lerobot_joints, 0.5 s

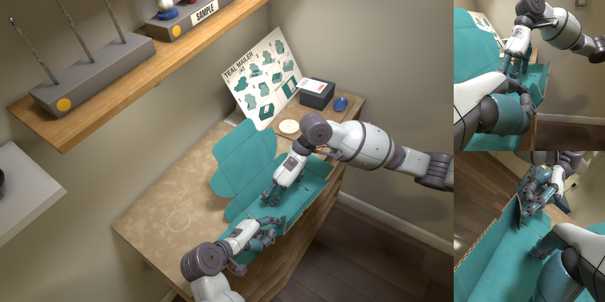R joints 63 23 -32 102 63 -86 -44, 707 -30 880, 15 0 -99, 9 100 2, 118, tips 23 -12 151, 30 121 156, 6 131 154. L joints 53 39 -22 99 96 -84 -22, 618 162 885, -41 -36 -84, -47 87 -14, 0, tips 44 -95 117, 40 -136 150, 7 -50 80. Torso joints 448. Base. Camera 381 412 1722, 54 -39 -74, -70 -70 -14
{"right_j1.pos": 63.1, "right_j2.pos": 23.2, "right_j3.pos": -31.9, "right_j4.pos": 101.8, "right_j5.pos": 62.6, "right_j6.pos": -85.7, "right_j7.pos": -43.5, "right_grip.pos": 99, "right_thumb_x.pos": 22.7, "right_thumb_y.pos": -12.3, "right_thumb_z.pos": 150.9, "right_index_x.pos": 29.9, "right_index_y.pos": 121.2, "right_index_z.pos": 156.0, "right_middle_x.pos": 5.6, "right_middle_y.pos": 130.7, "right_middle_z.pos": 154.0, "left_j1.pos": 53.5, "left_j2.pos": 39.0, "left_j3.pos": -22.3, "left_j4.pos": 99.3, "left_j5.pos": 95.8, "left_j6.pos": -84.5, "left_j7.pos": -21.9, "left_grip.pos": 0, "left_thumb_x.pos": 44.0, "left_thumb_y.pos": -95.4, "left_thumb_z.pos": 117.0, "left_index_x.pos": 39.7, "left_index_y.pos": -135.6, "left_index_z.pos": 149.7, "left_middle_x.pos": 7.4, "left_middle_y.pos": -50.1, "left_middle_z.pos": 79.8, "t1.pos": 447.6, "forward.pos": 0.0, "left.pos": 0.0, "turn_left.pos": 0.0}

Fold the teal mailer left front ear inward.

{"right_j1.pos": 63.0, "right_j2.pos": 23.2, "right_j3.pos": -32.5, "right_j4.pos": 100.9, "right_j5.pos": 62.1, "right_j6.pos": -85.7, "right_j7.pos": -44.6, "right_grip.pos": 97, "right_thumb_x.pos": 20.8, "right_thumb_y.pos": -8.2, "right_thumb_z.pos": 151.6, "right_index_x.pos": 33.0, "right_index_y.pos": 128.0, "right_index_z.pos": 153.6, "right_middle_x.pos": 5.9, "right_middle_y.pos": 130.3, "right_middle_z.pos": 154.4, "left_j1.pos": 40.5, "left_j2.pos": 43.0, "left_j3.pos": -11.7, "left_j4.pos": 107.6, "left_j5.pos": 91.8, "left_j6.pos": -69.2, "left_j7.pos": -26.8, "left_grip.pos": 0, "left_thumb_x.pos": 44.0, "left_thumb_y.pos": -95.4, "left_thumb_z.pos": 116.9, "left_index_x.pos": 39.9, "left_index_y.pos": -135.2, "left_index_z.pos": 149.8, "left_middle_x.pos": 7.5, "left_middle_y.pos": -50.0, "left_middle_z.pos": 80.5, "t1.pos": 446.9, "forward.pos": 0.0, "left.pos": -0.1, "turn_left.pos": 0.0}
